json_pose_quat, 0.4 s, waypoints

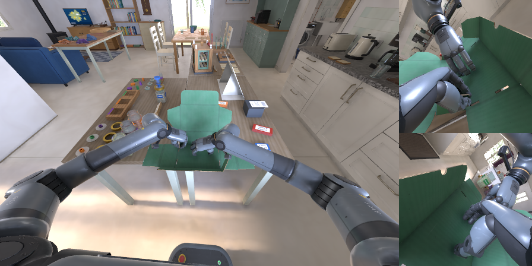R 555 20 840, 27 5 -96, -5 100 4, 60, tips 16 7 123, 27 84 124, 6 85 125, -16 85 121. L 576 143 862, 20 10 -97, -24 97 5, 0, tips 15 -38 124, 24 -51 123, 6 -52 125, -13 -53 122. Base. Head 4 45. Camera 126 5 1422, 70 5 -71, 7 -100 0
{"right": {"position": [0.555, 0.020, 0.840], "rotation": [0.138, -0.023, 0.990, 0.023], "gripper": 0.060, "thumb": [0.016, 0.007, 0.123], "index": [0.027, 0.084, 0.124], "middle": [0.006, 0.085, 0.125], "ring": [-0.016, 0.085, 0.121]}, "left": {"position": [0.576, 0.143, 0.862], "rotation": [0.106, -0.115, 0.987, 0.040], "gripper": 0.000, "thumb": [0.015, -0.038, 0.124], "index": [0.024, -0.051, 0.123], "middle": [0.006, -0.052, 0.125], "ring": [-0.013, -0.053, 0.122]}, "base": [0.000, 0.000, 0.000], "head": [0.069, 0.792]}

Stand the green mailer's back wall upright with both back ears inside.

{"right": {"position": [0.555, 0.017, 0.823], "rotation": [0.131, -0.026, 0.991, 0.023], "gripper": 0.058, "thumb": [0.017, 0.009, 0.124], "index": [0.027, 0.083, 0.125]}, "left": {"position": [0.575, 0.138, 0.848], "rotation": [0.133, -0.180, 0.973, 0.052], "thumb": [0.021, -0.055, 0.118], "index": [0.024, -0.046, 0.121], "middle": [0.006, -0.046, 0.122], "ring": [-0.013, -0.047, 0.119]}, "head": [0.067, 0.794]}
